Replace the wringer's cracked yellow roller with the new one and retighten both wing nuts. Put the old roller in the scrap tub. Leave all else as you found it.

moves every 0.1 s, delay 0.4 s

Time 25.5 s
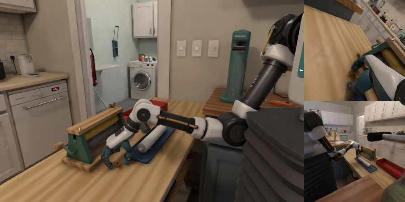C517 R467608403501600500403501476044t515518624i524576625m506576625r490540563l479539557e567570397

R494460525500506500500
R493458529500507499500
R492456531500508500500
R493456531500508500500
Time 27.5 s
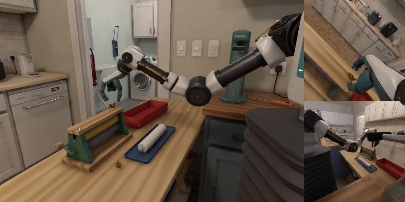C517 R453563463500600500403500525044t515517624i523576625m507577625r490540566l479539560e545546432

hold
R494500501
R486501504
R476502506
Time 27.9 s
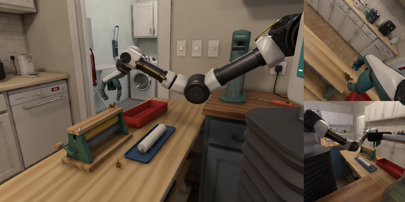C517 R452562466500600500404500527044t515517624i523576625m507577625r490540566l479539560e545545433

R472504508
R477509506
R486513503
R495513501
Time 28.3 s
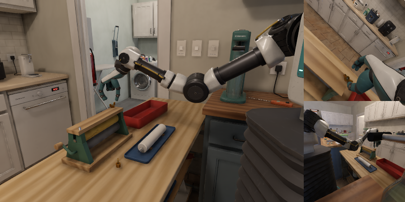C517 R450563467500600500404500527044t515517624i523576625m507577625r490540566l479539560e542542433

R500509499
R502504489
R503500479
R511498477
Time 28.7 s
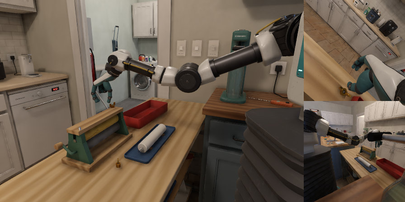C517 R440567469500600500404500527044t515517624i523576625m507577625r490540566l479539560e535532430

R520498483
R526499497
R525499509t501497501
R517499519t501496501
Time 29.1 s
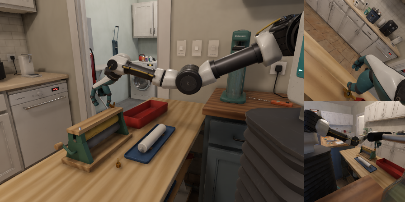C517 R440570466500600500404500527044t515517624i523576625m507577625r490540566l479539560e536535428

R506498524
R492498523t498497500
R482497518t496498500
R476497505500500500500t495501499
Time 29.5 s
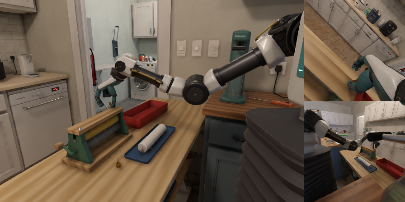C517 R448570464499600501404499527042t516519624i523576625m507577625r490540566l479539560e543545430

R476497491t496504499
R484497479t498506499
R495496473t501507500
R508497474t503506500
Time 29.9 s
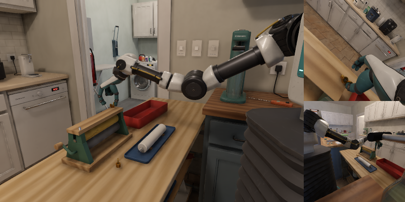C517 R447570473500600500404500527050t517512625i523576625m507577625r490540566l479539560e540539433

R519498479t505504500
R526499491t505501500
R527500503t505497501
R521499516t503495501
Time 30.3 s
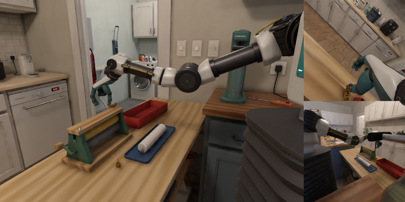C517 R440570468500600500404500527046t510516624i523576625m507577625r490540566l479539560e535533429

R511499523t501494501
R497498524t498495501
R485498520t496496500
R478497509t494499500
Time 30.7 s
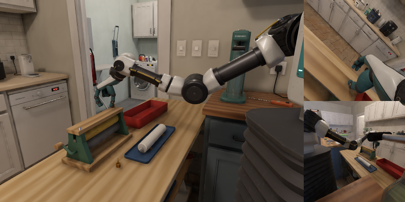C517 R447570463500600500404499527038t516523624i523576625m507577625r490540566l479539560e542544429

R476497496t494503499
R481497482t497506499
R490497475t500507499
R504497473t502507500
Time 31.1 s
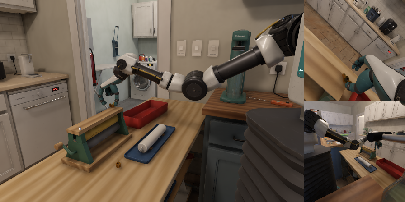C517 R447570472500600500404500527049t519513625i523576625m507577625r490540566l479539560e541539433

R516498477t504505500
R525499487t505501501
R528499499t505498501
R523499513t504495501
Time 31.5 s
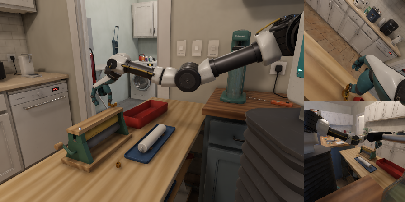C517 R439570468500600500404500527046t510515624i523576625m507577625r490540566l479539560e535532429

R514499522t501494501
R500498525t499494500
R489498522t496495500
R480497512t494498500
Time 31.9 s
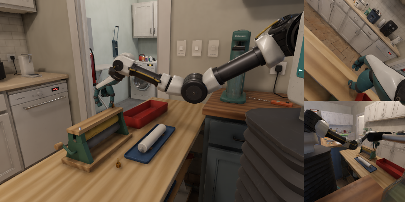C517 R447569463500600500404499527038t516523624i523576625m507577625r490540566l479539560e542544429

R476497501t494503500
R479497486t496505499
R487497477t499507499
R500497472t502507499
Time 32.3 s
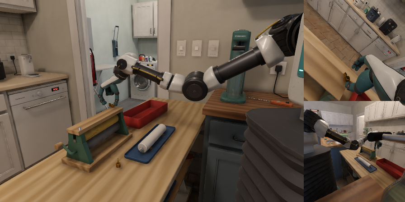C517 R448570471500600500404500527049t520513625i523576625m507577625r490540566l479539560e542540434

R511497474t504506500
R522499483t505503501
R527499495t505499501
R526499509t504496501
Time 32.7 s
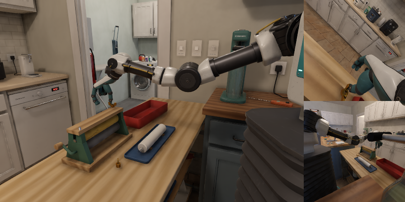C517 R440570469500600500404500527047t510514624i523576625m507577625r490540566l479539560e535532429

R519499519t502494501
R506499525t500493501
R493499524t497494500
R481498516t495497500
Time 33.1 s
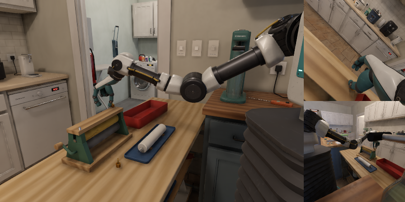C517 R446569463500600500404499527038t515524624i523576625m507577625r490540566l479539560e541543428

R476497505t494501499
R478496490t495504499
R484497479t498506499
R497497474t500507500
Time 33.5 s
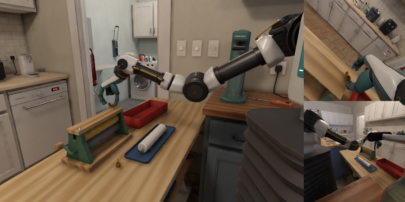C517 R448570471500600500404500527048t520514625i523576625m507577625r490540566l479539560e542541434

R507497475t503507500
R510499483t505504500
Rt506500501
Rt505498501
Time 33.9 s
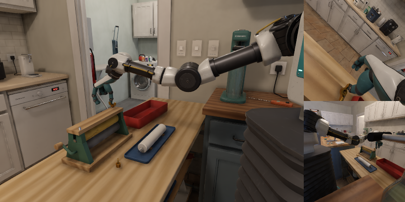C517 R440569470500600500404500527049t511513624i523576625m507577625r490540566l479539560e535532430

Rt504496501
Rt503495501
R506498498t502495500
R515498496t501495500
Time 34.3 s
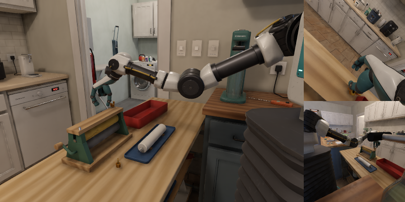C517 R442569463500600500404500527040t513522624i523576625m507577625r490540566l479539560e537538427

R522498498t501495500
R523498507t500495500
R517498518t499495500
R505498525t497496500
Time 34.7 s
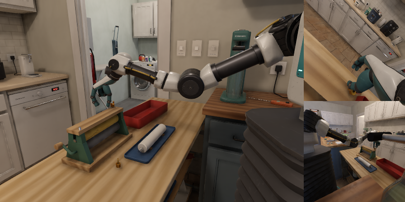C517 R442569463500600500404500527041t516520625i523576625m507577625r490540566l479539560e537538428

R492498524t496497500
R481497516
R476497504t495502500
R477496490t496505500
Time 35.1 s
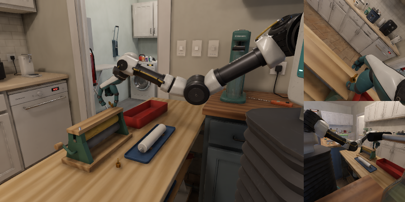C517 R450569466500600500404500527045t519517624i523576625m507577625r490540566l479539560e544545432

R484496479t498507500
R495497473t501508500
R508498474t504508500
R519499480t506505500
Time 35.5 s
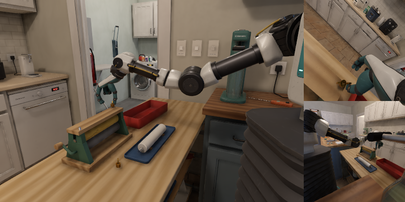C517 R444569473501600499404501527051t515510624i523576625m507577625r490540566l479539560e538535433

R526499491t506501500
R526498505t502498500
R520498516t500497500
R507498522
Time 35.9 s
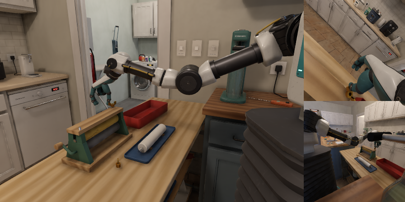C517 R440569466500600500404500527044t510518624i523576625m507577625r490540566l479539560e536536428

R499498520t500498500
R497497511
R501498500
R506497492
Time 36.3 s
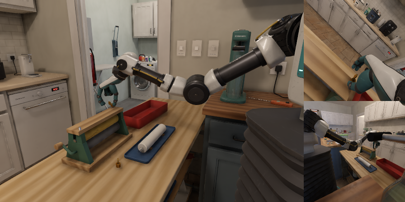C517 R449569465500600500404500527042t515519624i523576625m507577625r490540566l479539560e544545431

R509498487
R511499486
R511499487
R507499492
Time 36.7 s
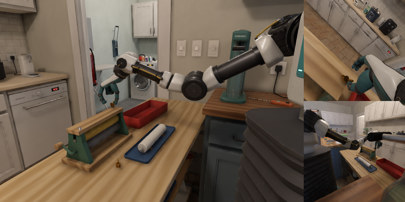C517 R449569471500600500404500527044t515518624i523576625m507577625r490540566l479539560e543541434

hold
hold
hold
R501499499t500503500i500497500m500496500
